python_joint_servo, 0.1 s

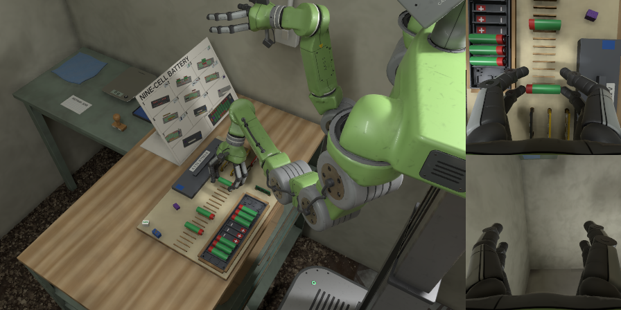R joints -4 -6 58 109 147 98 61, 613 -183 549, 98 0 -18, 0 100 0, 126, tips 18 -74 147, 18 74 147, -18 74 147, -18 -74 147. L joints -35 17 28 49 107 137 -21, 508 17 60, 1 42 -91, 100 0 0, 49, tips 18 34 146, 18 -31 146, -18 -39 147, -18 39 147. Torso joints 814. Base. Camera 51 703 1120, 35 -57 -75, -85 -52 0
right.servo_j([-0.062, -0.103, 1.019, 1.908, 2.559, 1.703, 1.069])
right.gripper.move(0.126)
right.move_thumb(0.018, -0.074, 0.147)
right.move_index(0.018, 0.074, 0.147)
right.move_middle(-0.018, 0.074, 0.147)
right.move_ring(-0.018, -0.074, 0.147)
left.servo_j([-0.607, 0.299, 0.487, 0.863, 1.861, 2.386, -0.365])
left.gripper.move(0.049)
left.move_thumb(0.018, 0.034, 0.146)
left.move_index(0.018, -0.031, 0.146)
left.move_middle(-0.018, -0.039, 0.147)
left.move_ring(-0.018, 0.039, 0.147)
torso.move(0.814)
base.move(0.000, 0.000, 0.000)

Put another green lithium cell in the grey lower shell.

right.servo_j([-0.063, -0.104, 1.020, 1.909, 2.557, 1.704, 1.069])
left.servo_j([-0.601, 0.177, 0.621, 0.913, 1.767, 2.494, -0.466])
left.gripper.move(0.058)
left.move_thumb(0.018, 0.037, 0.147)
left.move_index(0.018, -0.037, 0.147)
left.move_middle(-0.018, -0.036, 0.147)
left.move_ring(-0.018, 0.037, 0.147)
